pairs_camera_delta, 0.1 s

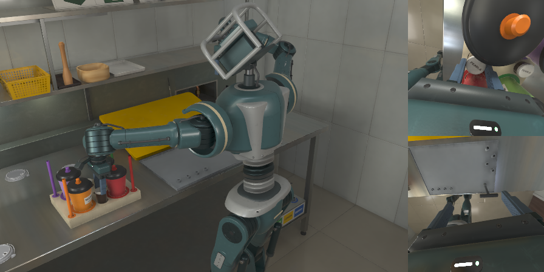R 100 -318 1753, 2 90 43, 66 -33 67, 110. L -411 208 1454, -4 92 39, -63 -32 71, 43. Base. Camera 902, -2 -90 -43

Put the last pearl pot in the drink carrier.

R: position x=+0 y=+0 z=+0 | L: position x=+0 y=+12 z=+5 grip=-3
